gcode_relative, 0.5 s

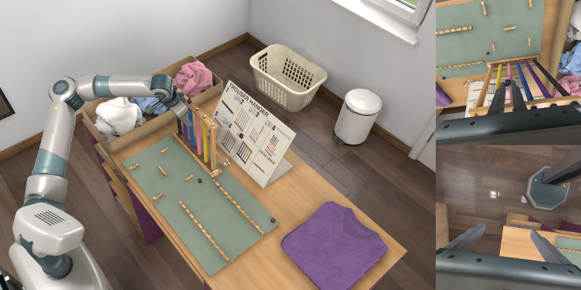R 332 -505 312, 0 0 -100, 0 100 0, 128. L 689 343 296, 34 -1 -94, 0 100 0, 17. Base. Camera 143 -552 1442, 39 49 -78, 79 -62 0

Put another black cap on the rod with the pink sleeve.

T1 G91 G1 X-0.3 Y0.0 Z0.1
T2 G91 G1 X51.8 Y4.1 Z59.6 A0.0 B0.0 C0.0 S0.0
